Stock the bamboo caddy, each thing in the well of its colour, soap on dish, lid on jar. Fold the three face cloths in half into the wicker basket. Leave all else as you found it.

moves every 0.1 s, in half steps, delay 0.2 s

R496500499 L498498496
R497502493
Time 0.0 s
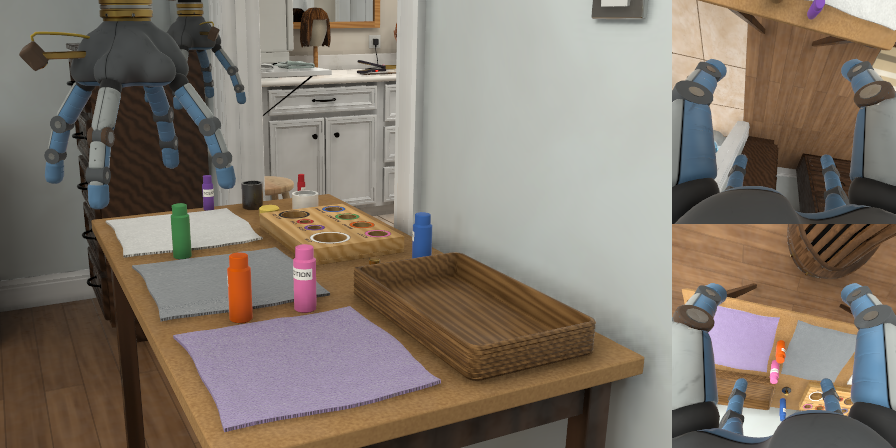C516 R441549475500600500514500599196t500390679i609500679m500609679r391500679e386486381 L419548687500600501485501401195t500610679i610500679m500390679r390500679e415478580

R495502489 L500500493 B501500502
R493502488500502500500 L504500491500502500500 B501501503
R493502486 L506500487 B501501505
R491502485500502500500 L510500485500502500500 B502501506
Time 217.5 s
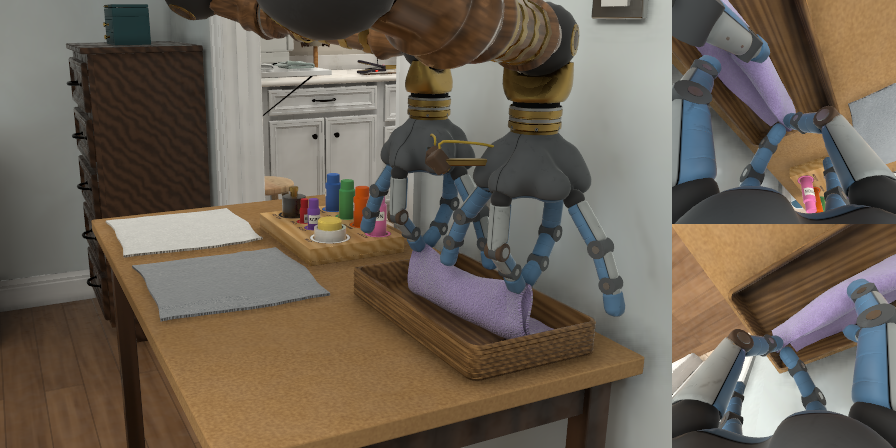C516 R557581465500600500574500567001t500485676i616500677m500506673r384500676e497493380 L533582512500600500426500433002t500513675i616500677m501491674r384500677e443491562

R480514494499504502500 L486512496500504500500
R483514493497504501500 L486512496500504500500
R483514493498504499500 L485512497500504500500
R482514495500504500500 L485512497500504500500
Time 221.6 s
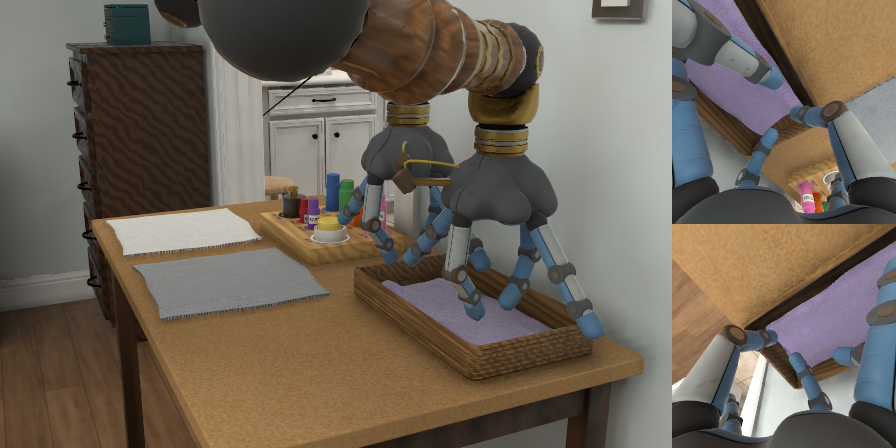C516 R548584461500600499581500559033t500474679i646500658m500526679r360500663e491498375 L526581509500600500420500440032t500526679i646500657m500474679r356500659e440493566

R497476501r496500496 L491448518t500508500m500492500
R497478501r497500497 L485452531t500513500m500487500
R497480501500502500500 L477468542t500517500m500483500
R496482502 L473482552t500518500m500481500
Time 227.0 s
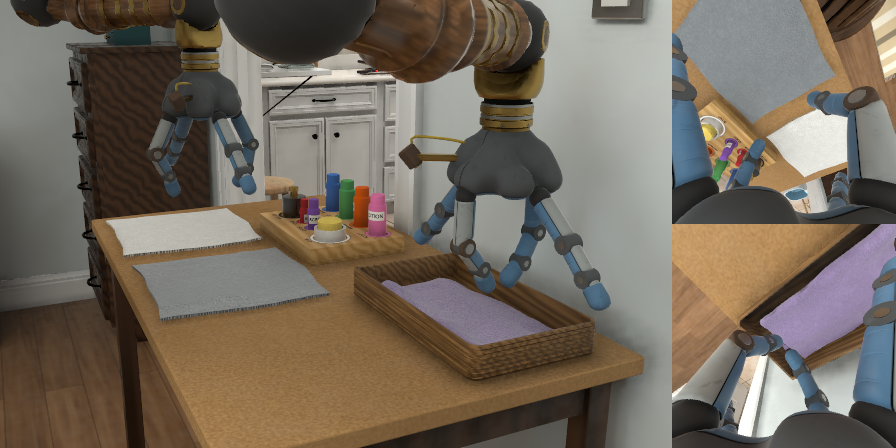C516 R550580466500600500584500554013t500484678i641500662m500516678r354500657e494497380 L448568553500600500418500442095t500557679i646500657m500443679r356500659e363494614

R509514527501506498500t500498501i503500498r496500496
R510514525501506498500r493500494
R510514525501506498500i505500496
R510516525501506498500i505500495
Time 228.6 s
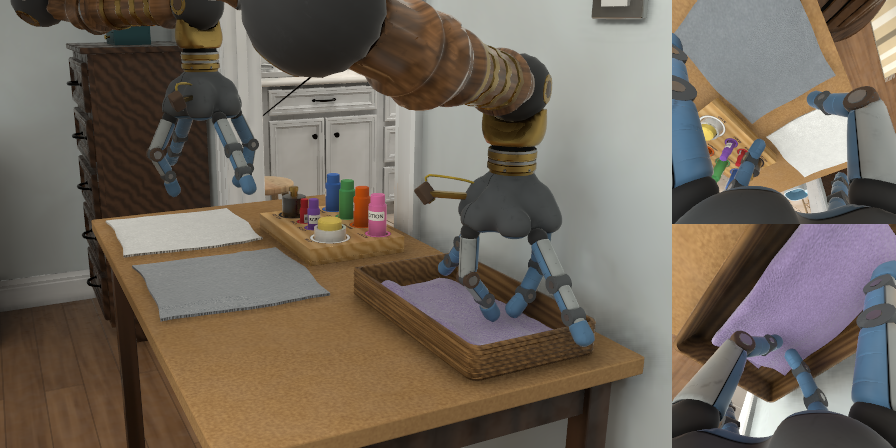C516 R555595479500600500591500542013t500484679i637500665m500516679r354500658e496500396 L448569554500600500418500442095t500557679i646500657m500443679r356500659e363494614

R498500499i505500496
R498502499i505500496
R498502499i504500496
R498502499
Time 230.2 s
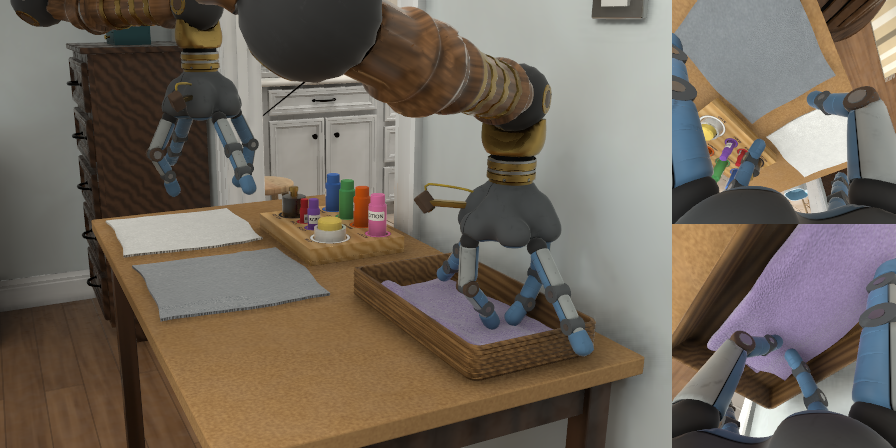C516 R555598479500600500591500542012t500484678i639500664m500515679r354500658e495501397 L448568553500600500418500442095t500557679i646500657m500443679r356500659e363494614

R498498499m501502500
hold
Ri506500495
Ri506500495
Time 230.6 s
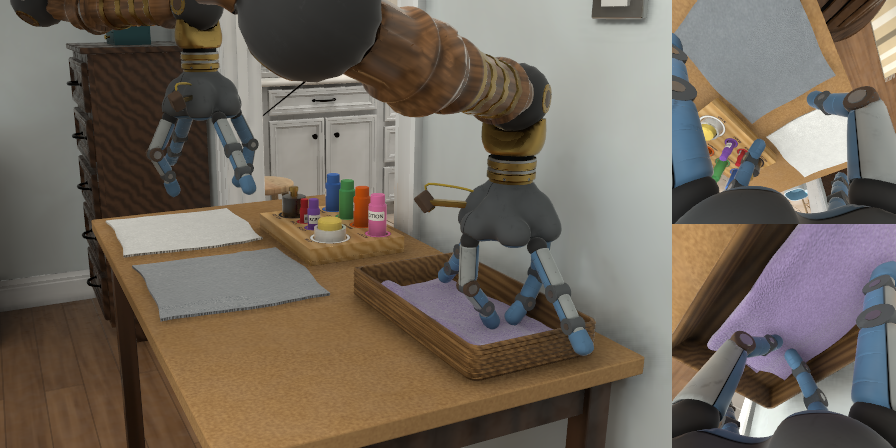C516 R555597479500600500591500542013t500484679i637500665m500516678r354500658e495501397 L448569554500600500418500442095t500557679i646500657m500443679r356500659e363494614

hold
Ri505500496
Ri505500496m500501501
Ri505500496
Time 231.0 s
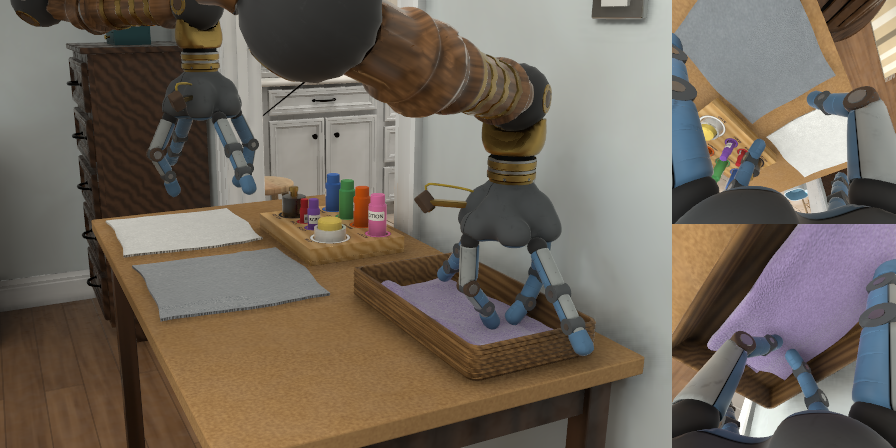C516 R555597479500600500591500542013t500484679i640500663m500516678r354500658e495501397 L448568553500600500418500442095t500557679i646500657m500443679r356500659e363494614

Ri504500496
Ri503500497
hold
hold
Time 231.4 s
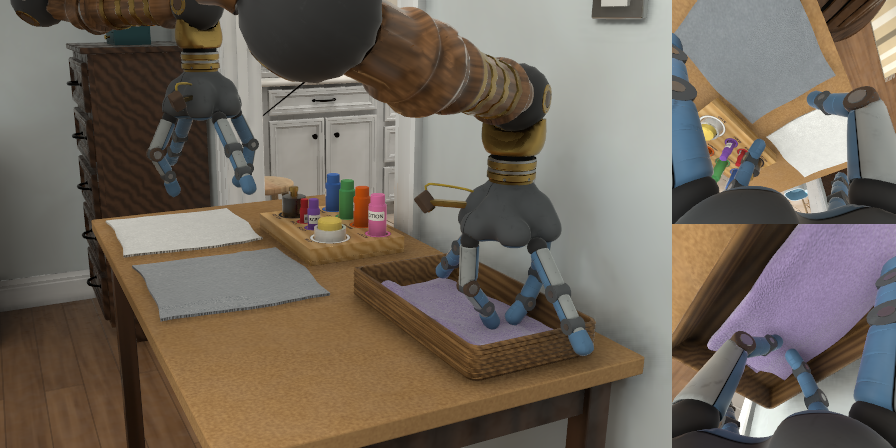C516 R555597479500600500591500542013t500484679i644500659m500516679r354500658e495501397 L448568554500600500418500442095t500557679i646500657m500443679r356500659e363494614

R498502499
R497504498
Rt500498500
R495502497
R493502493m500501501
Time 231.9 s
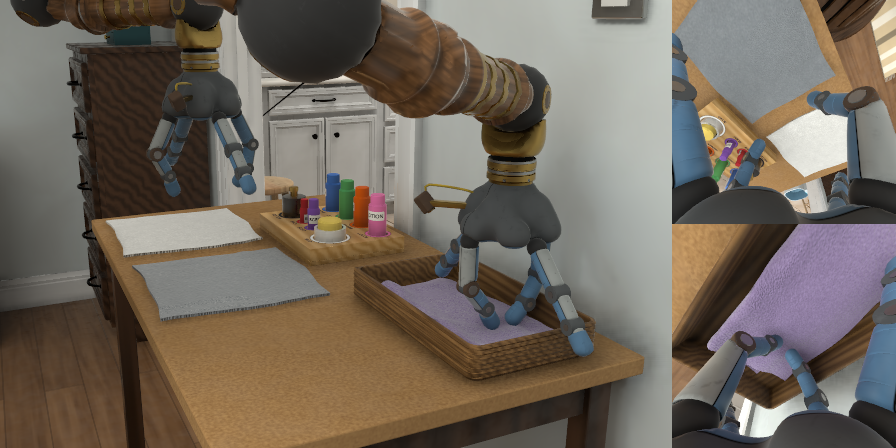C516 R555598479500600500591500542012t500485679i646500658m500516679r354500658e495501397 L448568554500600500418500442095t500557679i646500657m500443679r356500659e363494614

R489502491
R488502490
R488502490t500498502m499501501
R489502491
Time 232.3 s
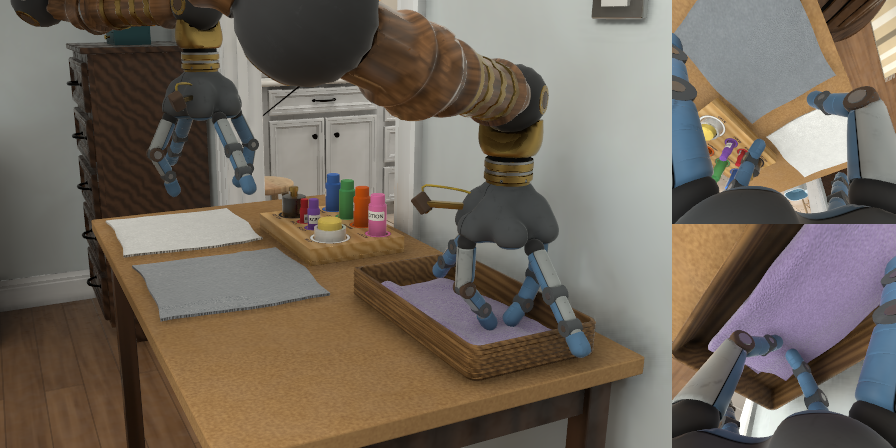C516 R554598478500600500591500542013t500484678i646500658m500517679r354500658e494502395 L448569554500600500418500442095t500557679i646500657m500443679r356500659e363494614

R489502491
R489502491
R489502491m499500500
R491502492t500497502
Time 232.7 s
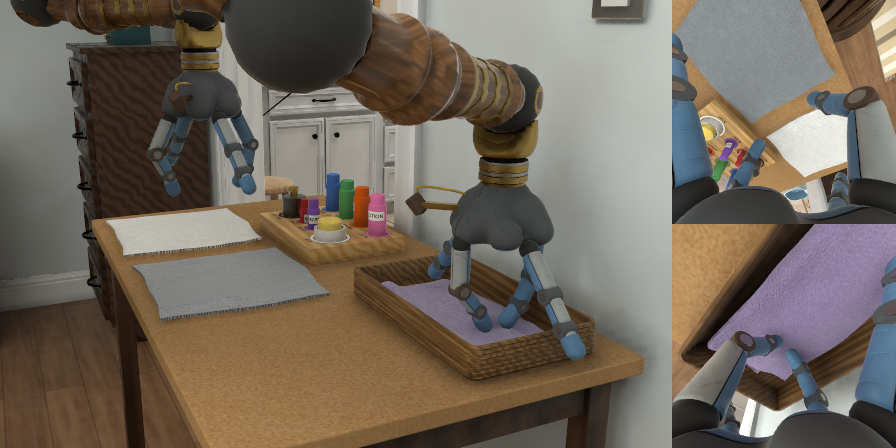C516 R552598476500600500591500542013t500485679i646500658m500517680r354500658e493503392 L448569554500600500418500442095t500557679i646500657m500443679r356500659e363494614

R493502493
hold
Rt500497501
Rt500496501m500500499
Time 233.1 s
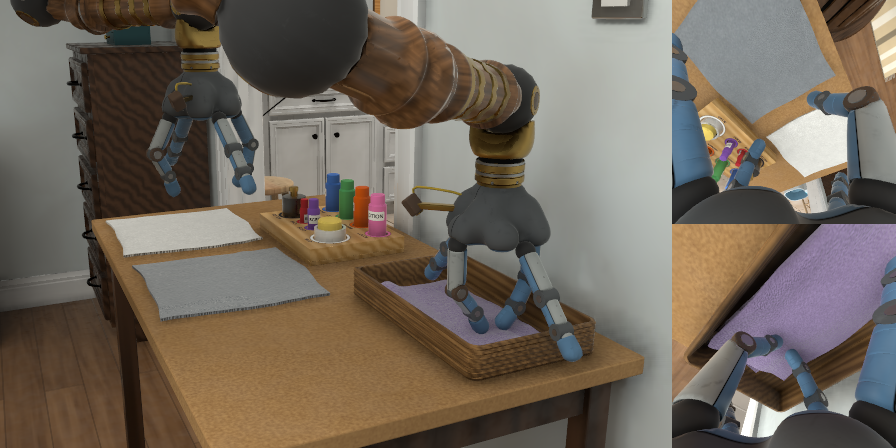C516 R551598475500600500591500542013t500484679i646500658m499516679r354500658e492504391 L448569554500600500418500442095t500557679i646500657m500443679r356500659e363494614

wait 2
R497498498m501500500
R497490498
R499480497
R499468497m500500501
R503462495t500502499
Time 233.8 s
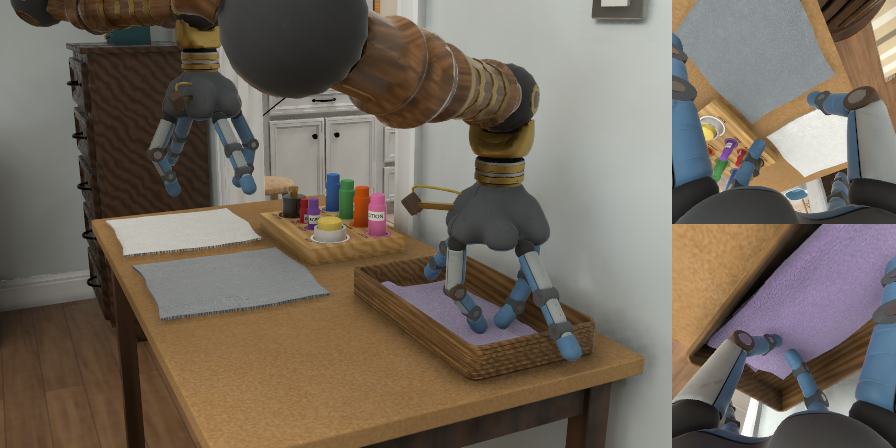C516 R551596475500600500591500542015t500482680i646500658m500516678r354500658e493503391 L448569553500600500418500442095t500557679i646500657m500443679r356500659e363494614

R506460494e514480497
R512462493500502500500t500503499e517478499
R517464492
R523470491
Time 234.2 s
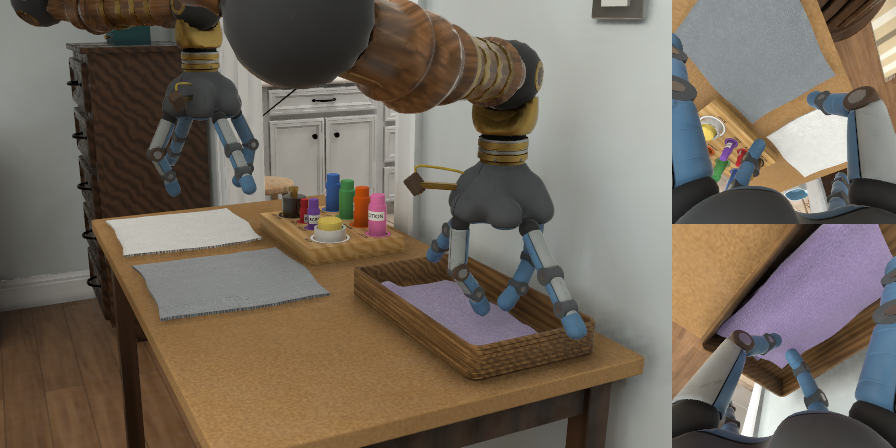C516 R552588474500600500591500542015t500483679i646500658m500516679r354500658e495500388 L448568553500600500418500442095t500557679i646500657m500443679r356500659e363494614

R527474489
R529480488
R528486490
R519490493
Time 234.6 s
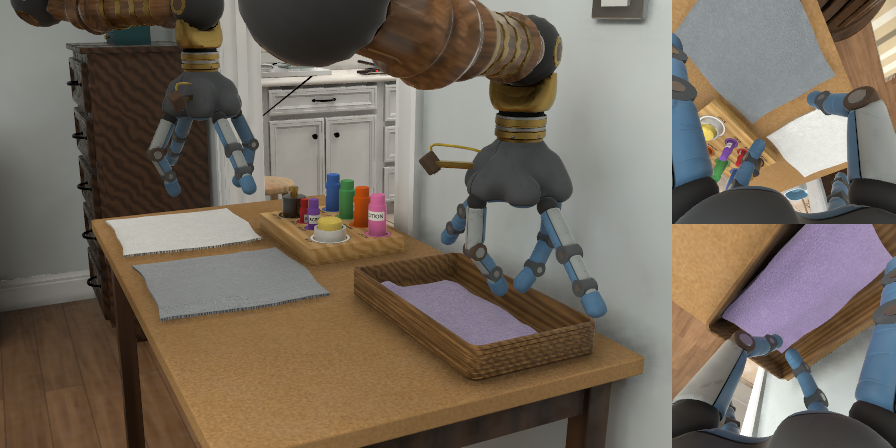C516 R558582472500600500591500541013t500484679i646500658m500516679r354500658e497496388 L448568553500600500418500442095t500557679i646500657m500443679r356500659e363494614

R511494495
R504496498498500499500
hold
R498498499
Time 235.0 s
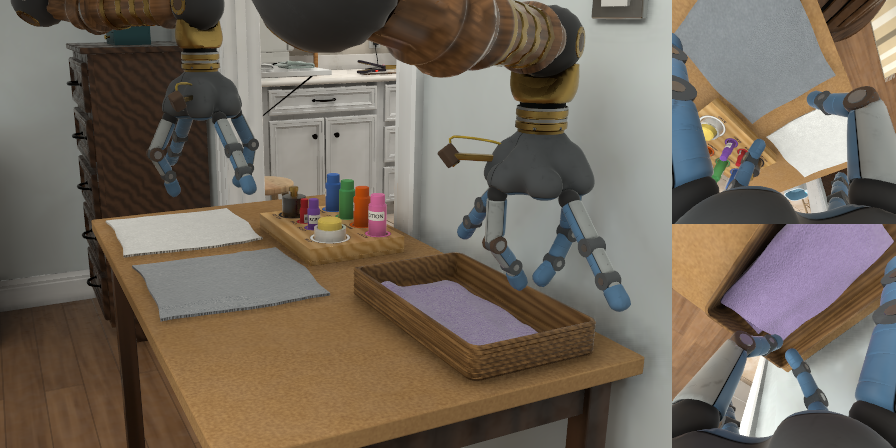C516 R562581471500600500591500541013t500484679i646500658m500516679r354500658e498495389 L448568553500600500418500442095t500557679i646500657m500443679r356500659e363494614

hold
Rr501500501
Rt500507499i486501512m500502502r514500511
Rt500520495i450503529r548501528
Rt500537486i415504533m499511508r583503533
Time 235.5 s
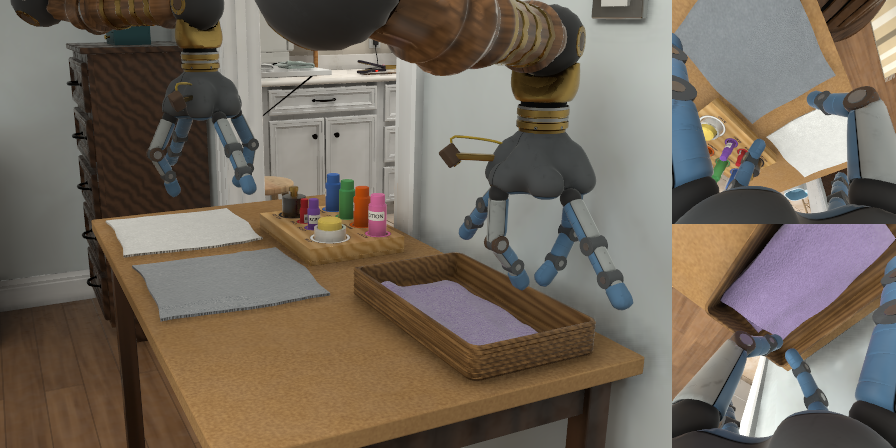C516 R562581471500600500591500541012t500485679i644500659m500517680r356500660e498495389 L448568553500600500418500442095t500557679i646500657m500443679r356500659e363494614

Rt500535484i405504522r595503522
Rt500525486i432503508r569502509
Rt500510493m500502502
Rt500503498i486501498r517500498
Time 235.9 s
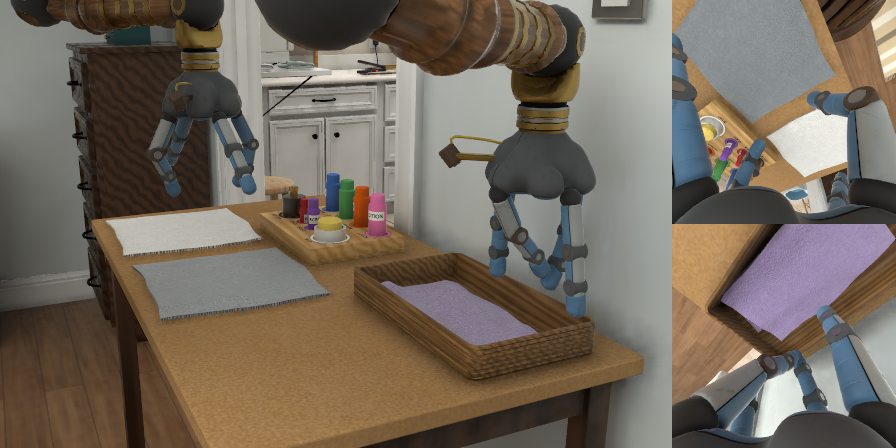C516 R562581471500600499591500541000t500522665i551505692m499529688r448503692e498495389 L448568553500600500418500442095t500557679i646500657m500443679r356500659e363494614

Rt500501499i487499495m500499497r513500494
Rt500498501i487497481m500495483r513499481
Rt500483511i492496460m501496461r506497459
Rt500477515i505496449m501505450r498497449
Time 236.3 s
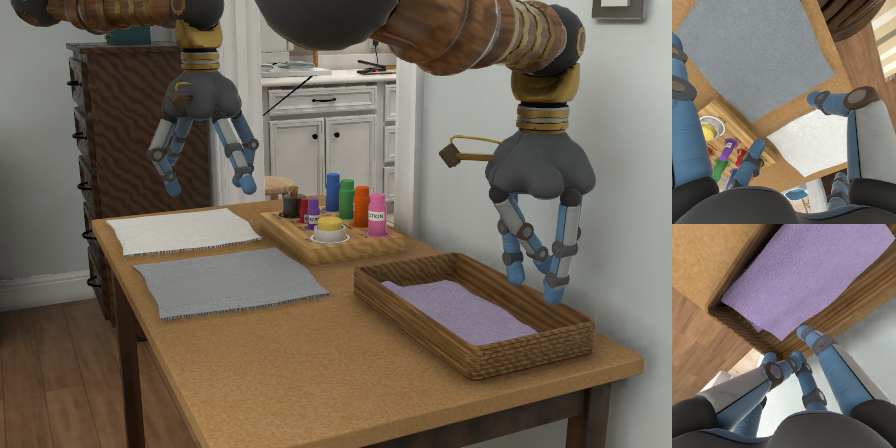C516 R562581471500600500591500541000t500524664i529504685m499529685r472503685e498495389 L448568553500600500418500442095t500557679i646500657m500443679r356500659e363494614

Rt500477516i511497461m501502455r489498464
Rm500501472
Rt500495502m500504493r494500497
Ri503500497m500502498r497500496
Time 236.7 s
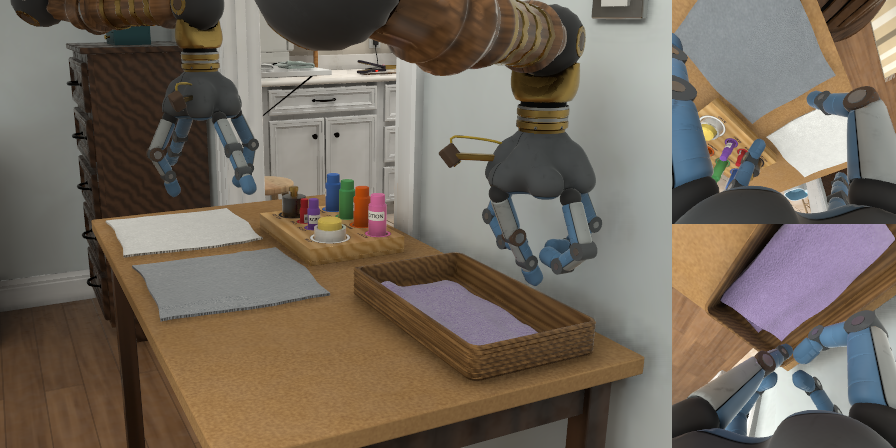C516 R562581471500600500591500541010t500503678i532500635m500532634r469500637e498495389 L448568553500600500418500442095t500557679i646500657m500443679r356500659e363494614

Rr498500496
R498500499i501500499
R498502499499500497500
R498506499500500493500
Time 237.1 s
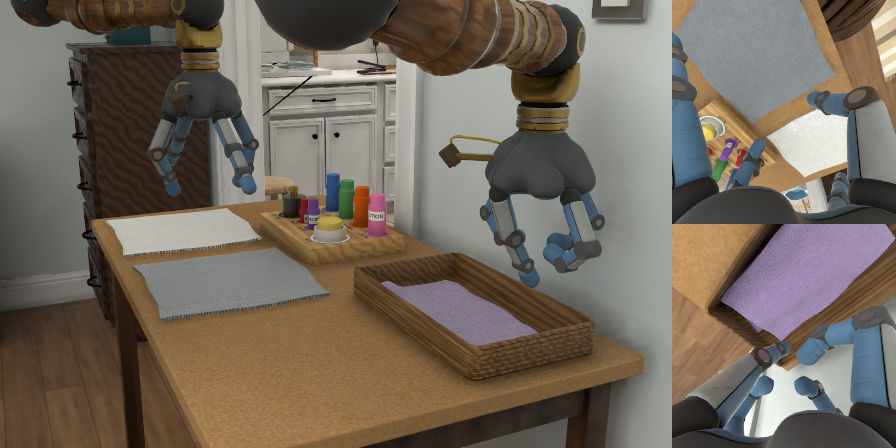C516 R562581471500600500591500541015t500500679i534500632m500534632r466500633e498495389 L448568553500600500418500442095t500557679i646500657m500443679r356500659e363494614

R500508500498500492500
R501510498498500492500
R501510498499500490500
R499510497499500490500
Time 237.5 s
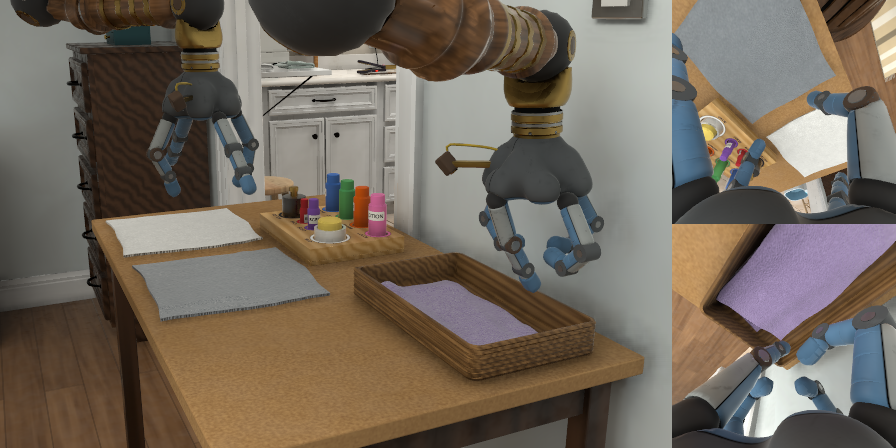C516 R563583471506600499591495541015t500500679i534500632m500534632r466500633e497496389 L448568553500600500418500442095t500557679i646500657m500443679r356500659e363494614

R498508499498498492500
R500508500498498492500
R500510500499500490500e501500503
R498510499499500490500
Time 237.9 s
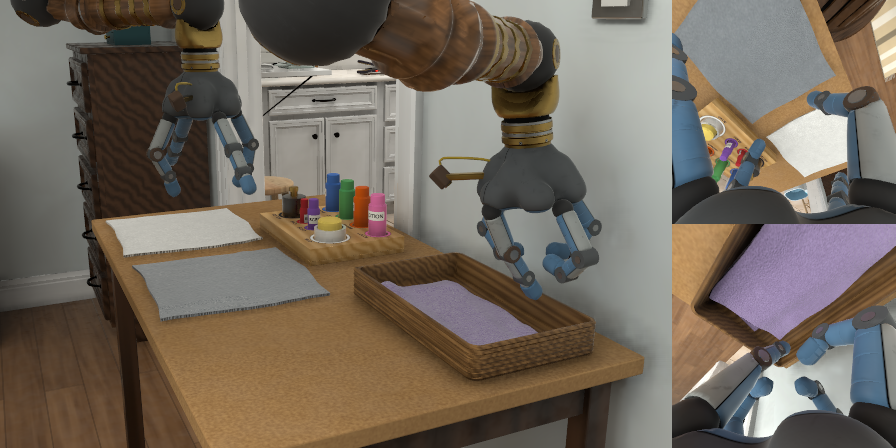C516 R563585471512599498590490542015t500500679i534500632m500534632r466500633e496498388 L448568553500600500418500442095t500557679i646500657m500443679r356500659e363494614

R499508497498500492500
R498510499498500492500
R498510499499500490500
R497510501499500490500
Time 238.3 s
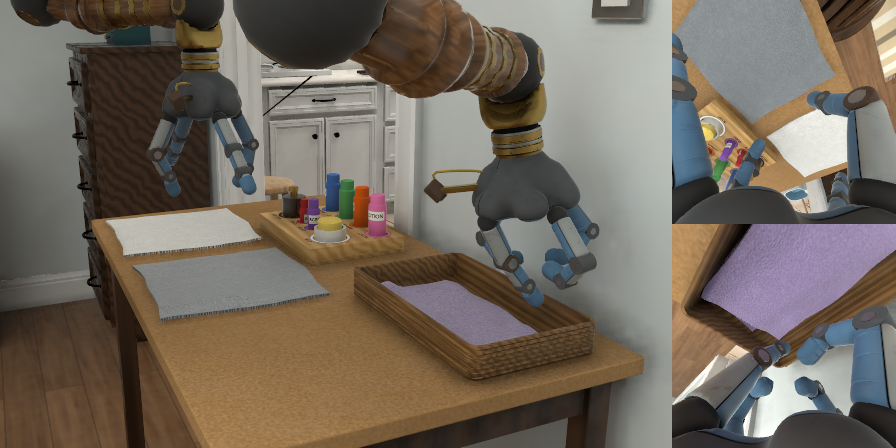C516 R564588471519598496589484542015t500500679i534500632m500534632r466500633e495498387 L448569553500600500418500442095t500557679i646500657m500443679r356500659e363494614

R497508501498500492500
R498510499499500494500
R498510499499500494500
R498510499
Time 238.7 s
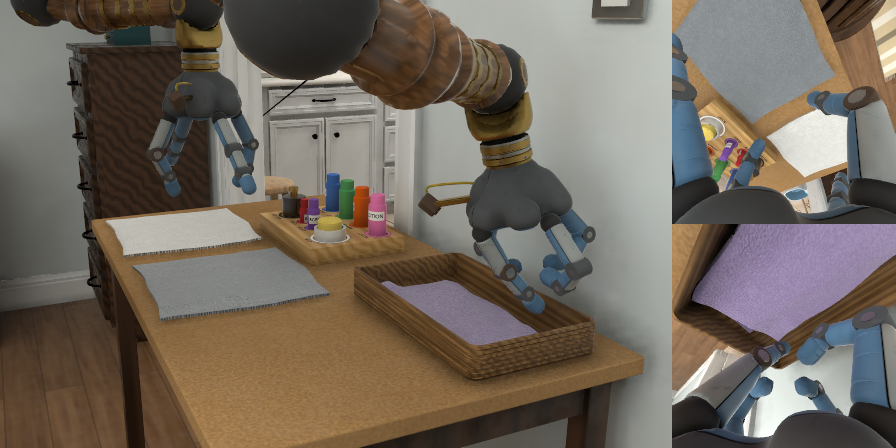C516 R564590471525597496588479542015t500500679i534500632m500534632r466500633e494500387 L448568553500600500418500442095t500557679i646500657m500443679r356500659e363494614

R498508499
R498508499
R498510499
R498510499
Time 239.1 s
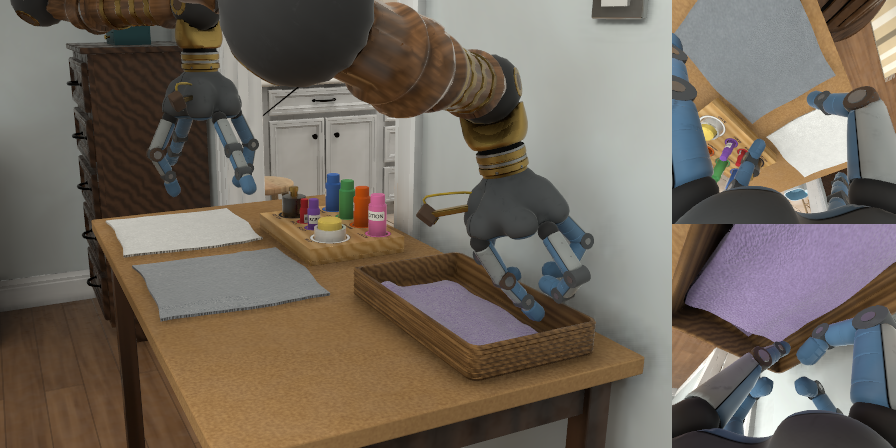C516 R564593471526596495588478542015t500500679i534500632m500534632r466500633e493501387 L448568553500600500418500442095t500557679i646500657m500443679r356500659e363494614

R498506499
R498504499
hold
hold
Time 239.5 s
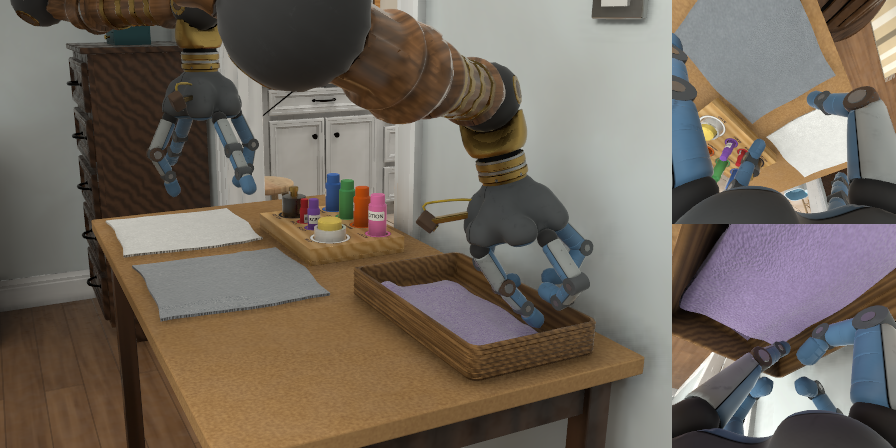C516 R564595471526596495588478542015t500500679i534500632m500534632r466500633e493502388 L448568553500600500418500442095t500557679i646500657m500443679r356500659e363494614

hold
R497500498
R497506498
R498510499
R498510499
R498508499
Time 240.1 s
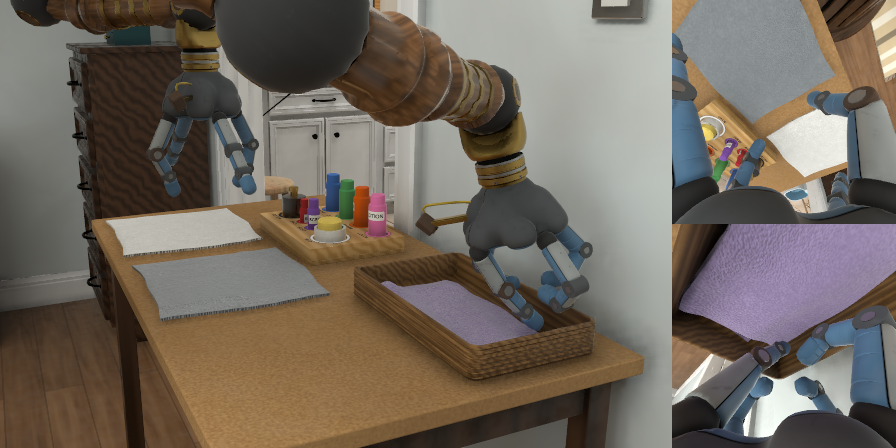C516 R564596471526596495588478542015t500500679i534500632m500534632r466500633e492503388 L448568553500600500418500442095t500557679i646500657m500443679r356500659e363494614

R498506499
R498504499
R498504499
R498504499
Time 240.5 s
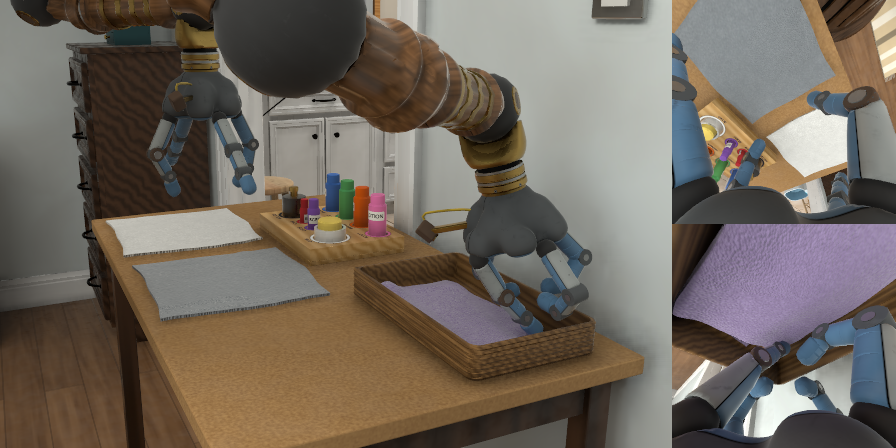C516 R564598471526596495588478542015t500500679i534500632m500534632r466500633e492503389 L448569553500600500418500442095t500557679i646500657m500443679r356500659e363494614

hold
R498502499t500499501
R498498499
hold
hold
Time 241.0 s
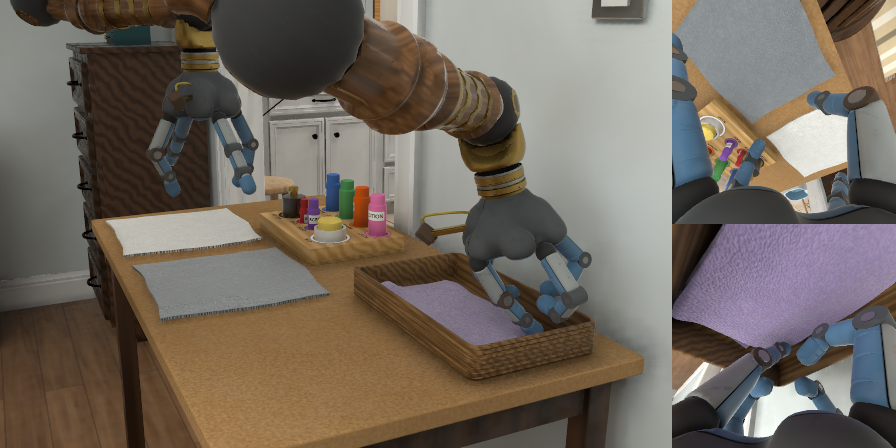C516 R564598471526596495588478542013t500502678i534500632m500534632r466500633e492504389 L448568553500600500418500442095t500557679i646500657m500443679r356500659e363494614

Rt500498501
Rt500497501
Rt500497502
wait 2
R496500495
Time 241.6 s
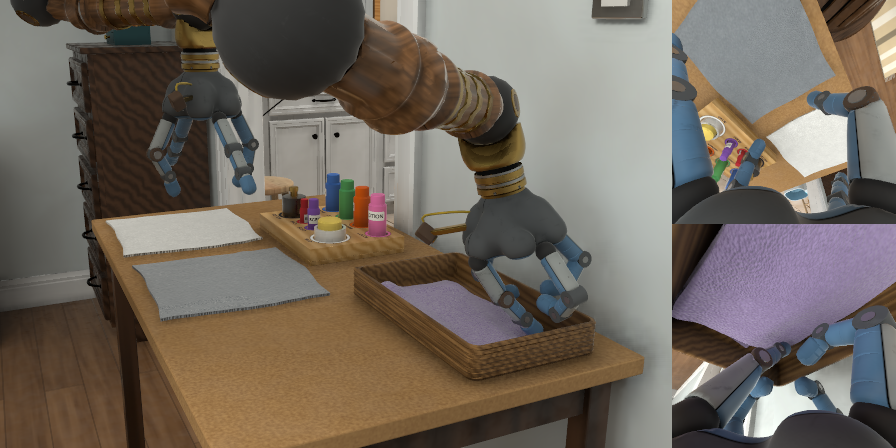C516 R564598471526596495588478542014t500501678i534500632m500534632r466500633e492504389 L448568553500600500418500442095t500557679i646500657m500443679r356500659e363494614

R494500494t500496501
R493500493
R491500492
R489500491
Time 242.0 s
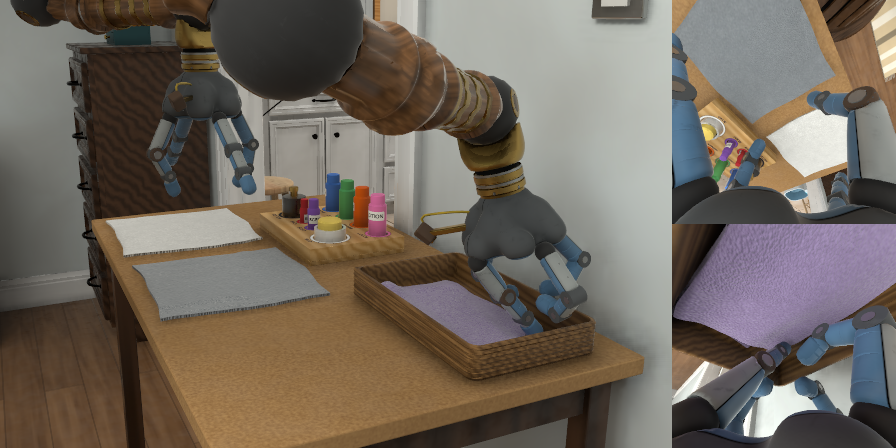C516 R563598471526596495588478542014t500501678i534500632m500534632r466500633e491504388 L448569554500600500418500442095t500557679i646500657m500443679r356500659e363494614

R489500491t500497502
R489500491
R489500491
R489500491
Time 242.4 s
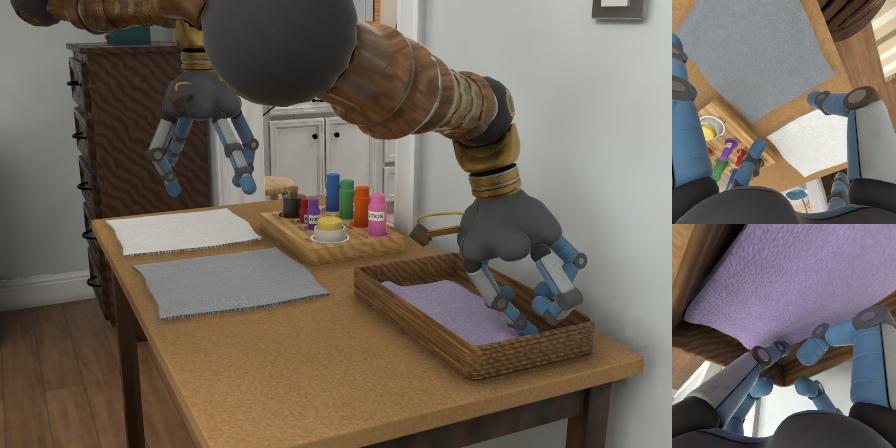C516 R561598469526596495588478542015t500500678i534500632m500534632r466500633e490505385 L448568553500600500418500442095t500557679i646500657m500443679r356500659e363494614

R489500491
R489500491
R489500491
R491500492
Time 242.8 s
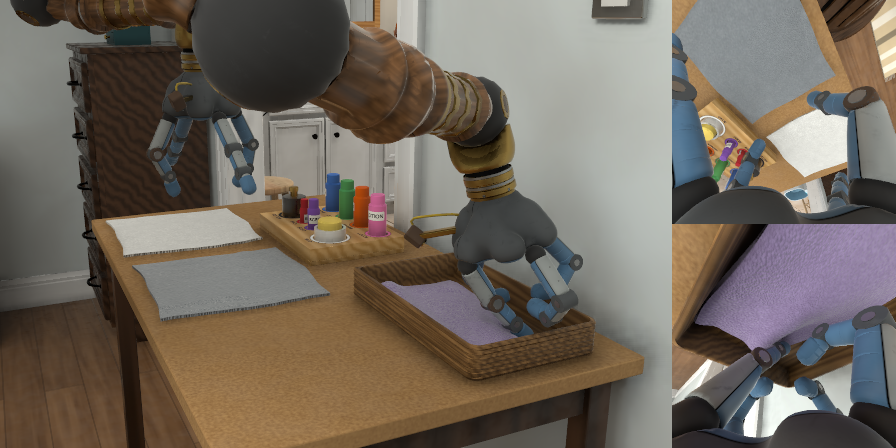C516 R559598467526596495588478543015t500500679i534500632m500534632r466500633e488505383 L448569553500600500418500442095t500557679i646500657m500443679r356500659e363494614

R490502493
R492502495
hold
R498500496
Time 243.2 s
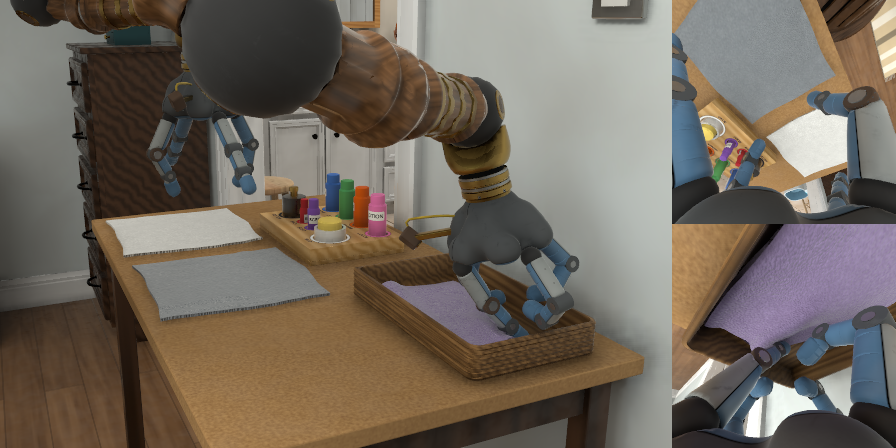C516 R558598466526596495588478542014t500500678i534500632m500534632r466500633e487506381 L448568553500600500418500442095t500557679i646500657m500443679r356500659e363494614

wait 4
Rt500496502
hold
hold
R498498499
R498496499
R500490500t500497502
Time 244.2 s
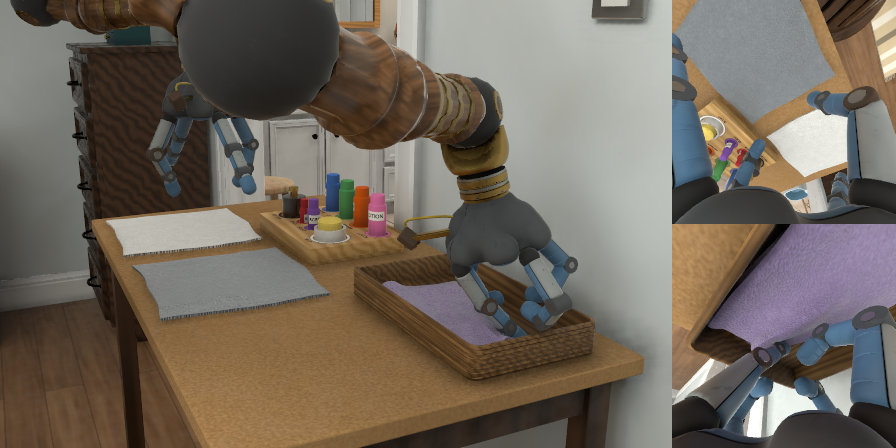C516 R558598466526596495588478542015t500500679i534500632m500534632r466500633e487506381 L448569553500600500418500442095t500557679i646500657m500443679r356500659e363494614

R502484501
R503478502e514486504
R505474503t500502499
R505474503t500503498
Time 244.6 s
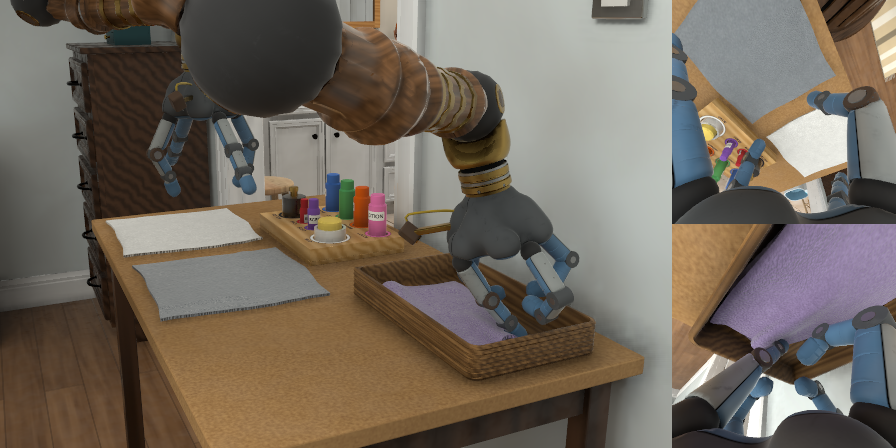C516 R558595466526596495588478542018t500496681i534500632m500534632r466500633e488505381 L448568553500600500418500442095t500557679i646500657m500443679r356500659e363494614

R505474503t500503498
R502474501
R499474502
R496474502
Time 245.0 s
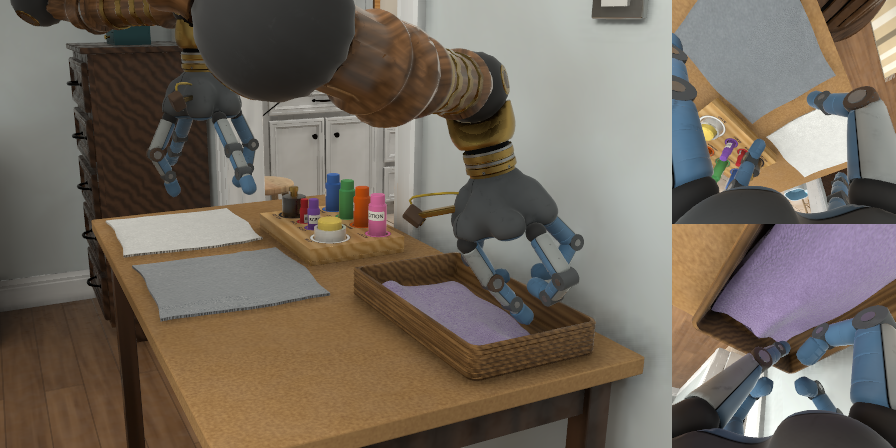C516 R559590467526596495588478542015t500500679i534500632m500534632r466500633e490503380 L448568553500600500418500442095t500557679i646500657m500443679r356500659e363494614

R494474498
R494474498
R493474500
R494476498e510488499
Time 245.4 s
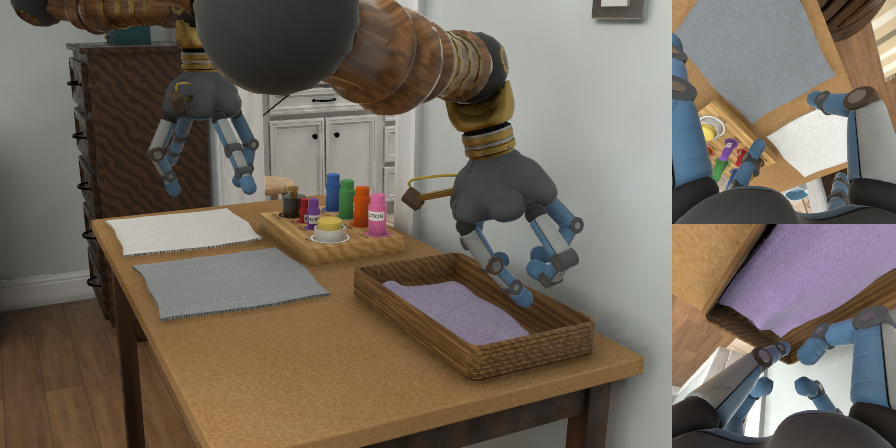C516 R559584467526596495588478542015t500500679i534500632m500534632r466500633e490501379 L448568553500600500418500442095t500557679i646500657m500443679r356500659e363494614

R496480499
R498488499
R497494498
R498496499
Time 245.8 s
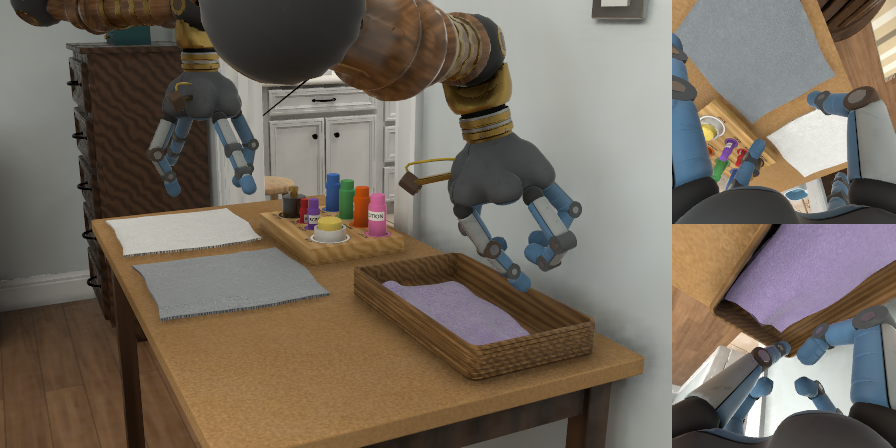C516 R558580467526596495588478542015t500500679i534500632m500534632r466500633e492500378 L448568553500600500418500442095t500557679i646500657m500443679r356500659e363494614

R498496499
hold
hold
hold
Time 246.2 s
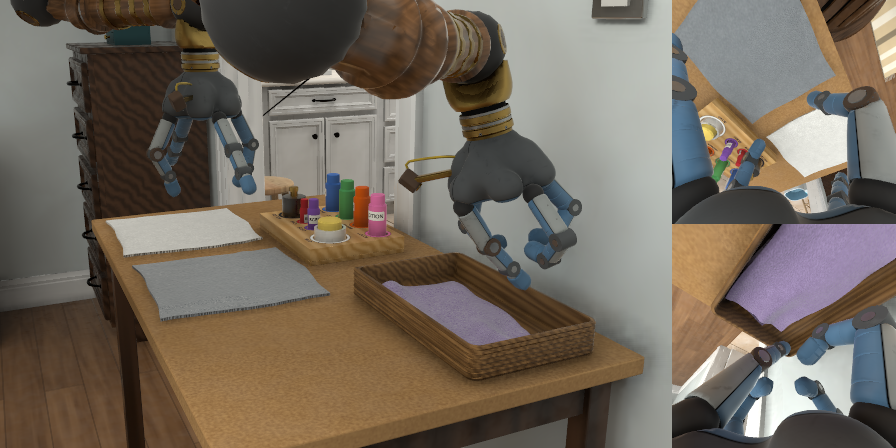C516 R558580467526596495588478542015t500500679i534500632m500534632r466500633e492500378 L448568553500600500418500442095t500557679i646500657m500443679r356500659e363494614

R497498501501500506500
R493498503501500510500
R492498504501500517500
R491496503502500525500
R489496505503500528500
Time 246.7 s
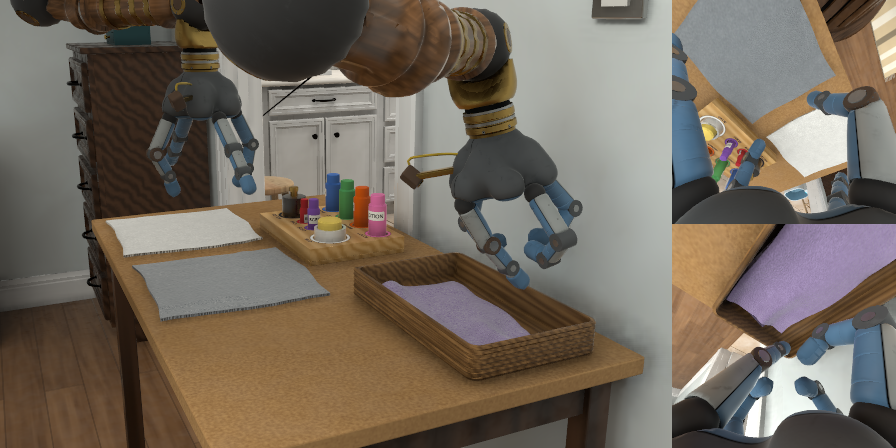C516 R557580468521598495589483542015t500500679i534500632m500534632r466500633e493499380 L448568553500600500418500442095t500557679i646500657m500443679r356500659e363494614

R489496505503500528500
R491496506503500528500
R492494504503502528500
R492496504503502521500
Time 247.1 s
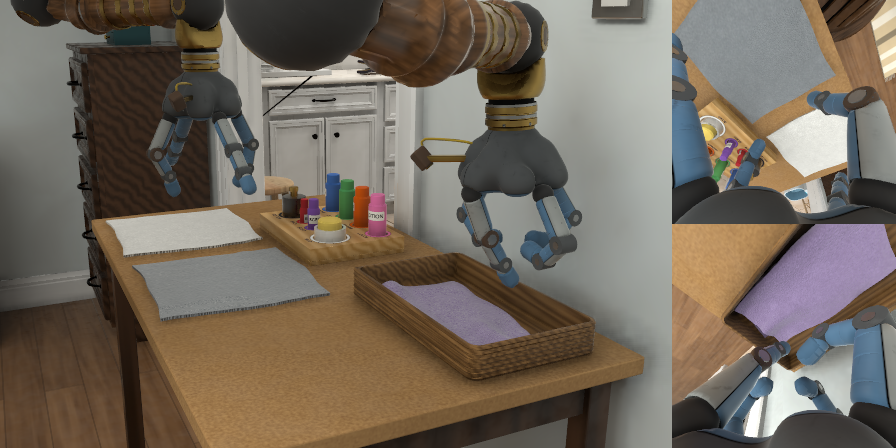C516 R554579469500600497591501542015t500500679i534500632m500534632r466500633e496497386 L448569553500600500418500442095t500557679i646500657m500443679r356500659e363494614

R493496503501500513500e513488523
R496498499500500507500
R496498499501500503500
hold
